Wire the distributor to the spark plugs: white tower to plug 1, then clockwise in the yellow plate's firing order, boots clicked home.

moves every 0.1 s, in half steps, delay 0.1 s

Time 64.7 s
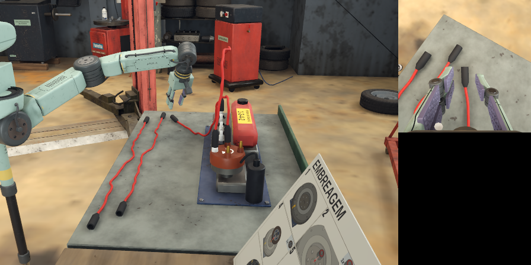C523 R478623627477589541587500548038e404583592

hold
R500500500
hold
R500504500500500500496
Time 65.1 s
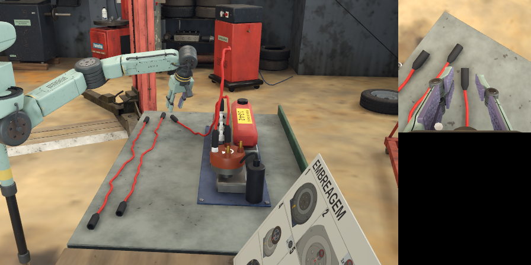C523 R478625628477589540587500549038e404583593

R500518500
R500534500500500500493
R502542499
R501540497
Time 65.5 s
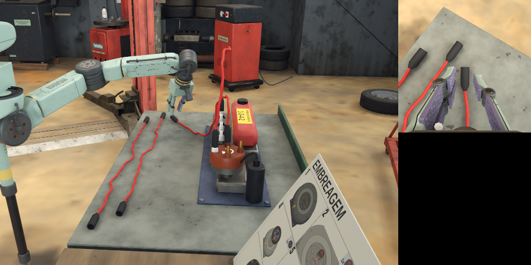C523 R478631628477589540587500549030e403587594

R499530498
R500524500
R500518500
R500510500
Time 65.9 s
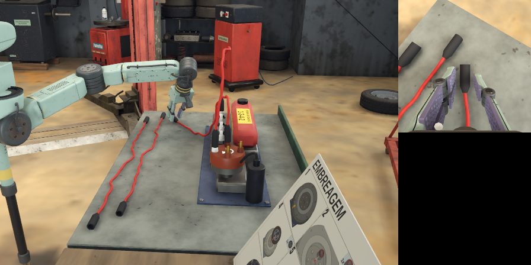C523 R479636628477589540587500549030e403590595

R500504500
hold
R500502500500500500470
R500500500
hold
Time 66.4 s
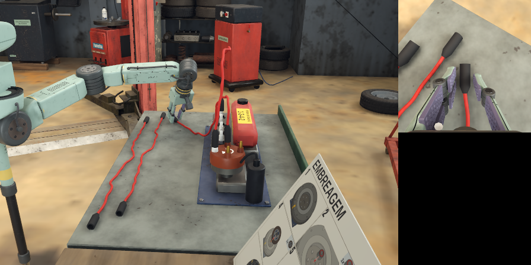C523 R478637628477589541587500549025e403590595

hold
hold
hold
hold
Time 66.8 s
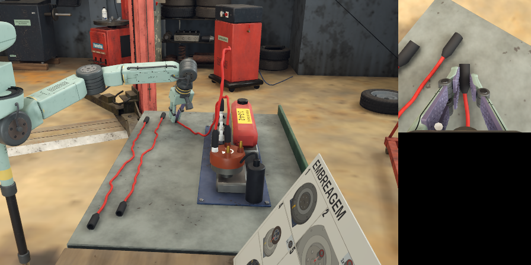C523 R478637628477589540587500549017e403590595

hold
R500496500
R500488500e499484496
R501476497497500499500e501482496
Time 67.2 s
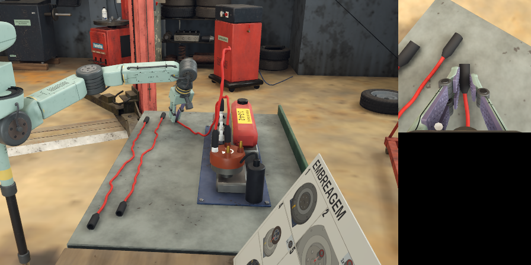C523 R478636628477589541587500549017e403589595

R503462495494500496500e499482496
R507452489485500492500e498482494
R511442482475502487500
R511452482477502487500
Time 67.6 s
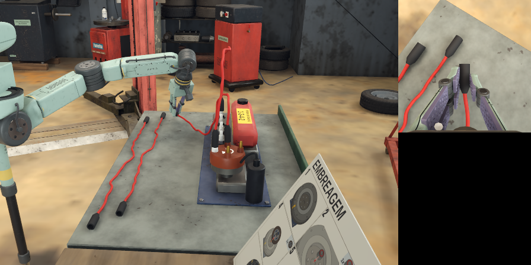C523 R480626625483594531587500549017e403585594

R505478490487500494500
hold
R502502499
hold
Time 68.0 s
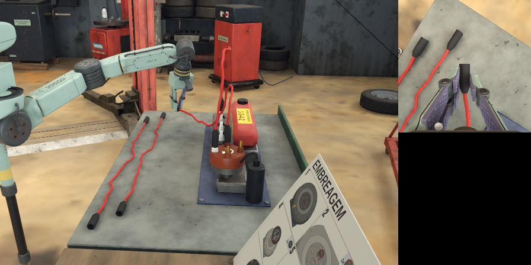C523 R481623624485596525587501549017e403584593

hold
hold
hold
hold
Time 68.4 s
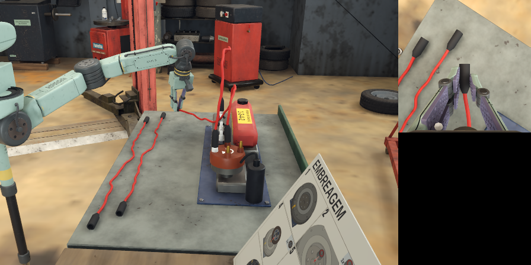C523 R481623624485596526587501549017e403584593

R507476489487500492500
R515456474474500485500
R522456459467502482500
R531474448467502482500
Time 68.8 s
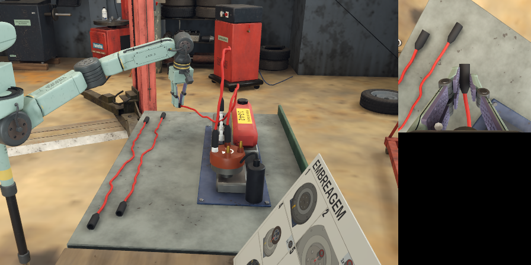C523 R483616619494599510588500548017e404583592

R537486439467502482500
R538492437467500482500e510510499
R536492437467500482500e509512501
R536490437465500482500e506520500
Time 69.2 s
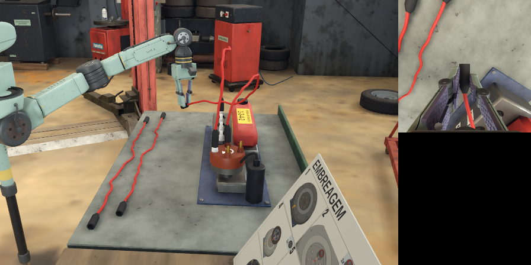C523 R491614606507599486588501547017e406585592

R537488439465502482500e508524499
R535486440467502482500e505524503
R534480438466500480500e504524505
R535476440466500480500
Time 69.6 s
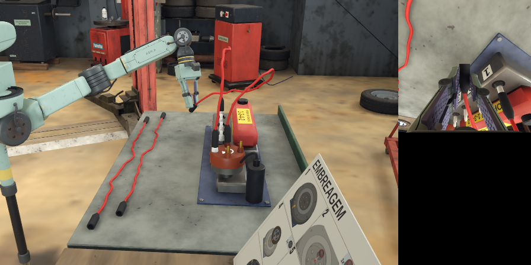C523 R499611593519590462588501547017e407590592

R534472443465502482500
R534468443465502482500
R532468445467500482500
R532466445466500480500
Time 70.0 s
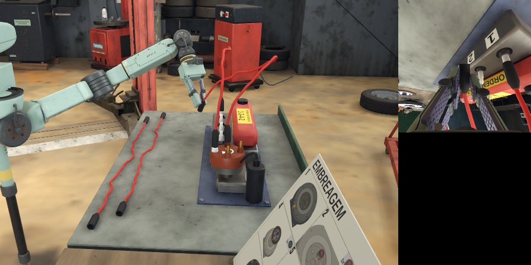C523 R506604581530575441589501546017e409596592

R534468443464502480500
R534472443465502482500
R535480440467500482500e504546499
R533486441467500482500
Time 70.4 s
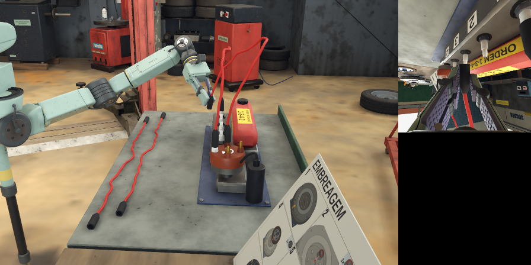C523 R513598568538553424589500545017e411604591

R528494451471500482500
R524504456477500487500
R520512460485500492500
R519516462492500496500
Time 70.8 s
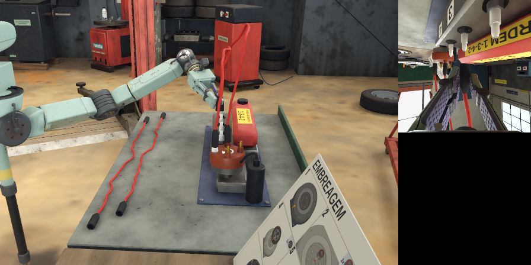C523 R518598558542535416589500545017e413615589

R512512479
R504504492
hold
hold
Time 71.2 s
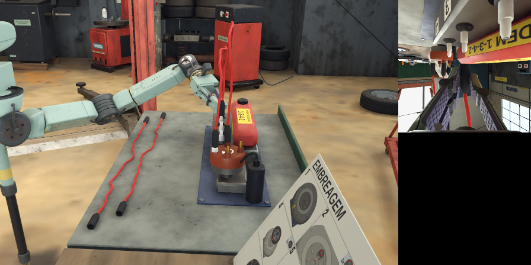C523 R520600555542534416589499545017e414617588

hold
hold
R500506500500502500500
R500514500
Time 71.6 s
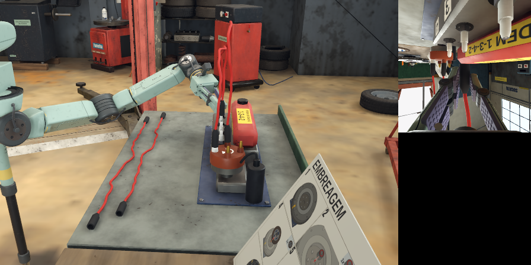C523 R520600555542534416590499545017e414617588

R500520500
R500522500
R500520500
R500520500
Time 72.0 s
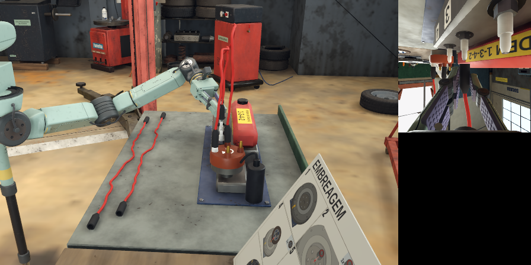C523 R520604555542534416590500544017e413619588

R500518500
R500518500e493506504
R500520500
R500524500502500499500
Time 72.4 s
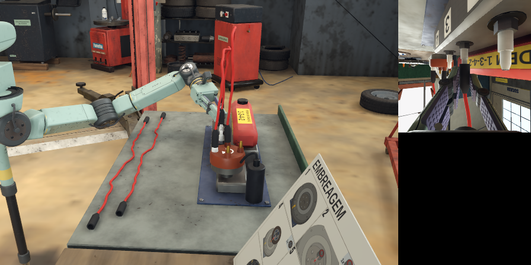C523 R520608555542533416590499544017e412621589

R500532500505500503500
R502540499508500506500
R501548497511502509500
R503556497512502511500
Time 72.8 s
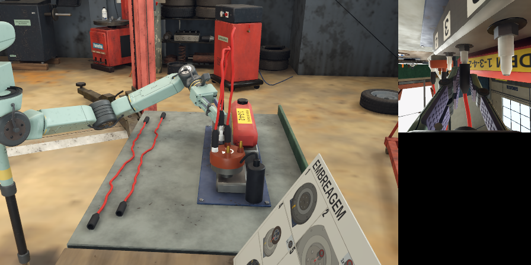C523 R520609555543534416589497545017e412623589

R503552497
hold
hold
R504546499
R502530499505502509500
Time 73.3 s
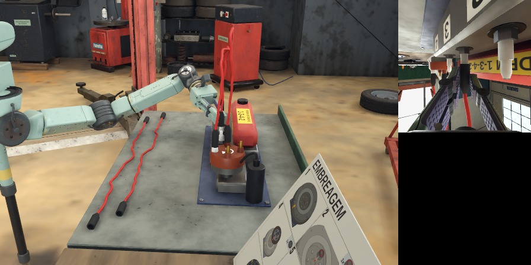C523 R520610555543534416589497545017e412623589

R502512499502502506500
R500504500499502504500
R500496500
R500496500500500500500
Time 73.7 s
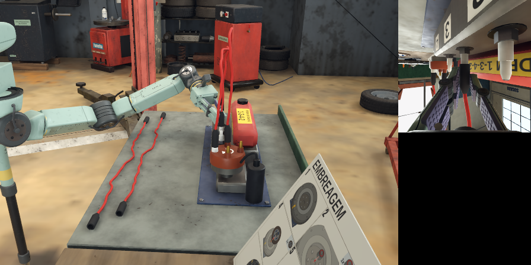C523 R520610555542534416590499544017e412623588

R500496500500500500500
hold
hold
R500498500500500500513
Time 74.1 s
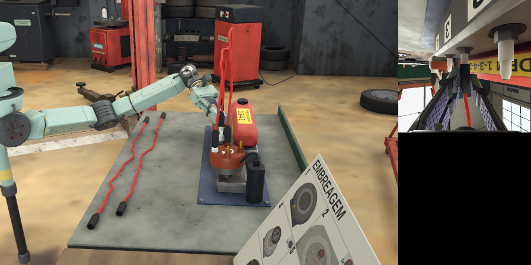C523 R520610555542534416590500544017e412623588

R497498505
R489492523
R477486537
R452478528504502501500e465490528
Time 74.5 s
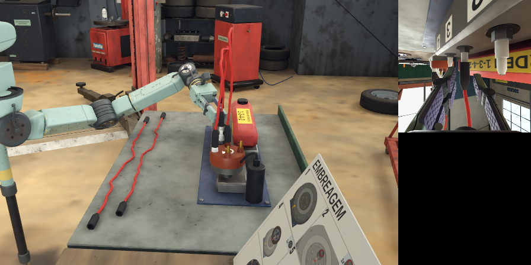C523 R517608559542534416590499544030e411621590

R430474504509506501500
R415476478514510504500
R408482457518512504508
R408490446520512504500
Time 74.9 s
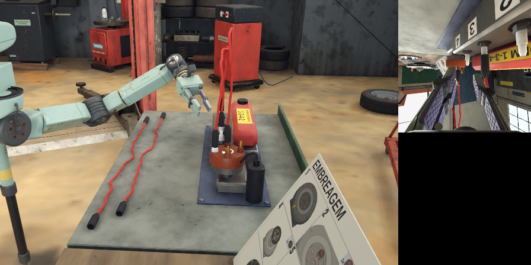C523 R501603556537543417592497539030e401622597

R408492440518512504500e456496525
R411494435518514504500
R412494432519514506500
R416496431521514506500
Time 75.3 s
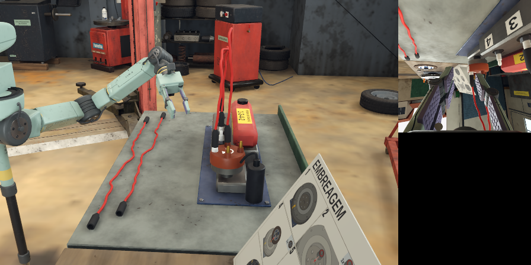C523 R482601543529555422595495531038e392621601

R417498428521514506500
R420500423518514504500
R424502424518512504500e492472507
R429504418518512504500e504462501
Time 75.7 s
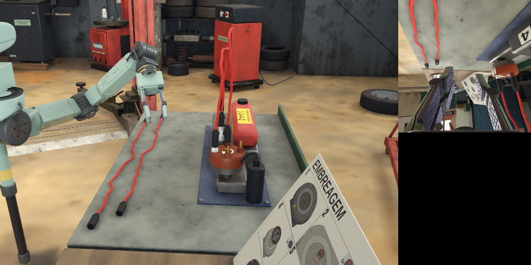C523 R465601528520567429597494522038e389617603

R435506412519514506500e516456497
R447510404519514506500
R457516401518514504500
R469516401518512504500
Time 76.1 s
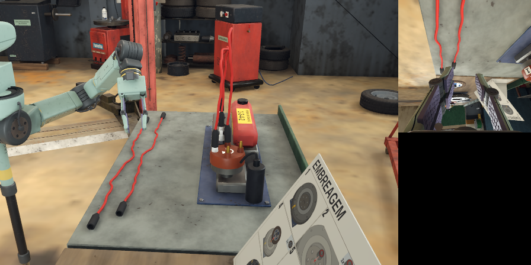C523 R453603508512577438599495512038e395607601

R479520397518512504500
R490524398518512504500
R495528396518512504500e579444438
R503534400518512504500e576446431
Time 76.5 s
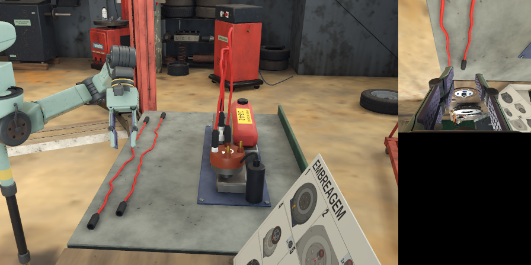C523 R450608486504586449600497502038e411595590

R508542405518512503500
R511552418518510503500
R510558436515508501500
R508554460509506501500
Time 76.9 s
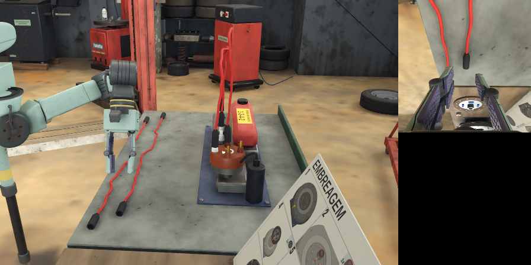C523 R452619469498592461600500494038e425589575

R504544482504504501500
R503526495
hold
hold
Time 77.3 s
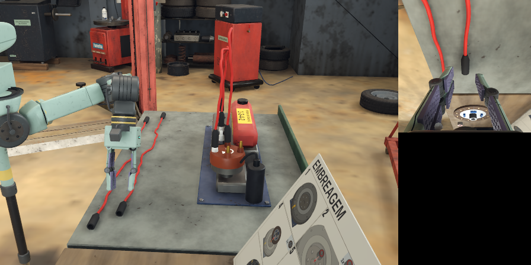C523 R452625466497593463600500492038e427591572

R500500500
R500504500500500500496
R501518496
R501534491500498500493
R501540489e504512499
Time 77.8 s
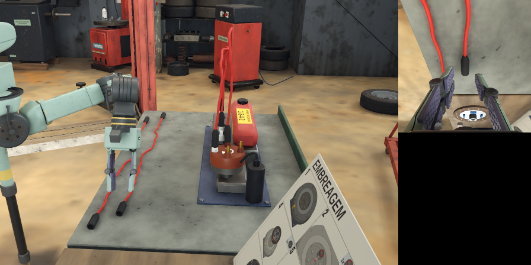C523 R452628465497593463600500492031e428592572

R499538492e502508499
R498530494
R499524498
R499516498
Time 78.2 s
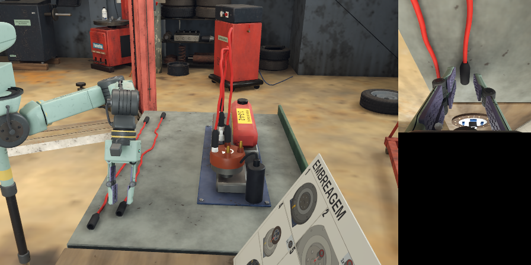C523 R452635464497593463600500493031e428595572

R500510500
R500506500
hold
hold
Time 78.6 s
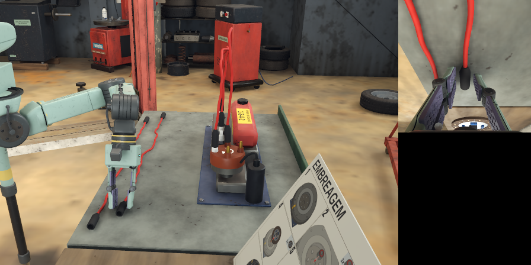C523 R452637464497593463600500493031e428595572

R500498500500500500469
hold
hold
hold
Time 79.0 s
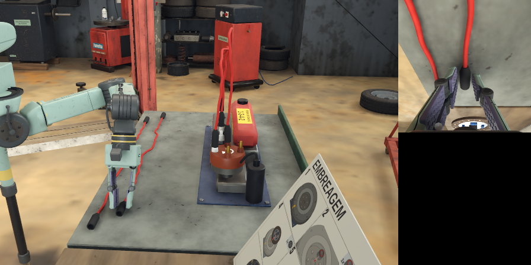C523 R452637464497593463600500493018e428595572

hold
hold
hold
hold
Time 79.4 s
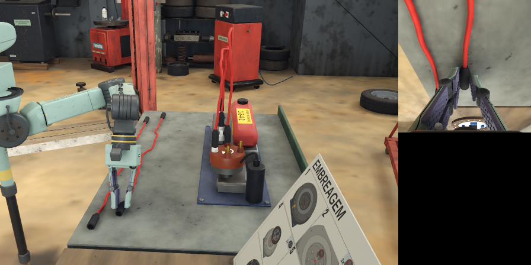C523 R452637464497593463600500493017e428595572

hold
R500494500
R502484499
R504468501503502497500
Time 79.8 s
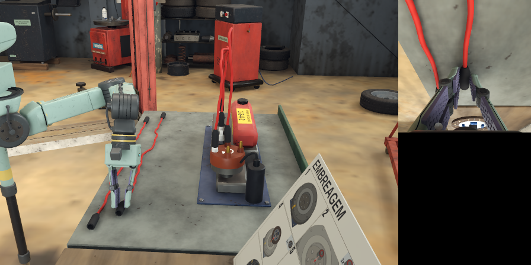C523 R452635464497593463600500493017e428595572

R511454503509504495500
R520444504520508491500
R527446504525510487500
R520462502520508491500
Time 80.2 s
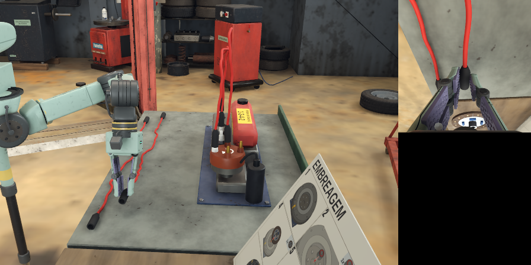C523 R456625464502597474599495488017e430584565

R509486501
hold
hold
hold
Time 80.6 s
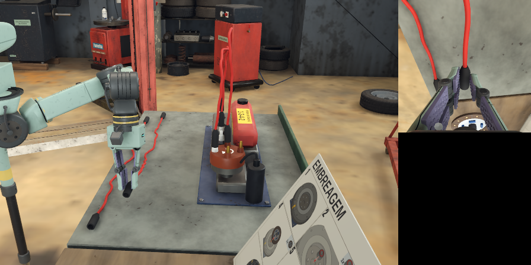C523 R457623465502597478599494486017e431582563

hold
R498500501
hold
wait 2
R513476502513504494500e501464477
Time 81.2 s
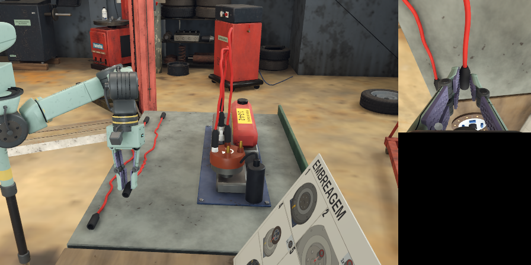C523 R457623465502597478599494486017e431582563

R528452503525510487500e502438455
R544444505532514483500e503432440
R555452507532514483500
R562458509532514483500
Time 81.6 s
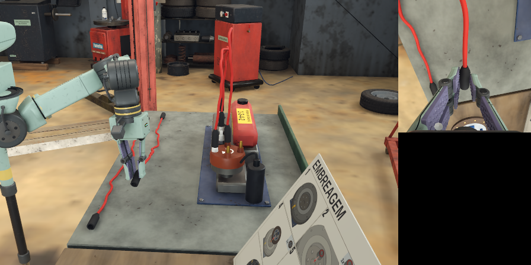C523 R466613466511599497596488476017e432570552

R566460510534514482500
R568464509534514482500
R570466508532514483500e499466439
R569468511532514481500
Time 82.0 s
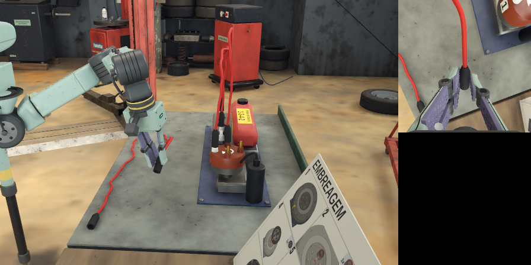C523 R480605468523596518592485463017e432563539

R571466512534514480500e505488446
R573468512534514480500e512504448
R573472510534514482500
R571472512534514482500
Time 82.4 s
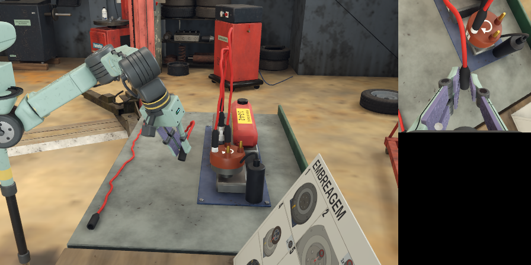C523 R495598470537585537585484450017e434562528

R570470513534514482500
R570470515534514480500
R571472517534516480500
R571472523532516483500
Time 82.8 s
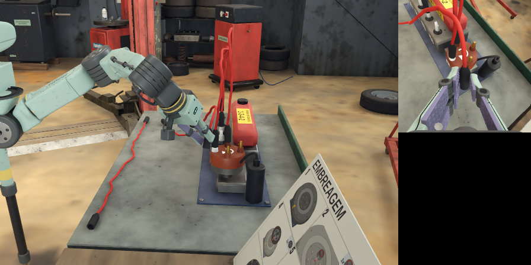C523 R510592473551569551578487439017e434561519

R567476531532516483500e508514497
R554492543532514483500e513524521
R544510555532514483500e512524542
R536520551528514484500e511524547
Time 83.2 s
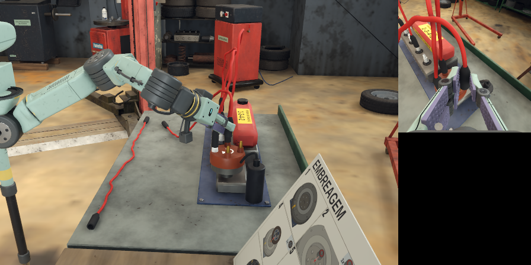C523 R521590482564549559570494429017e436564523

R530522539523510488500e512528536
R529524530515506493500
R528524527
R516514518502500499500
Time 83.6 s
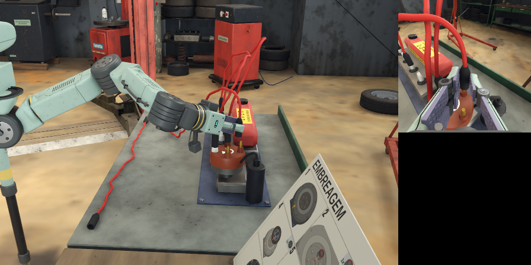C523 R528595489570538561566498425017e438569529

hold
R500500500
hold
hold
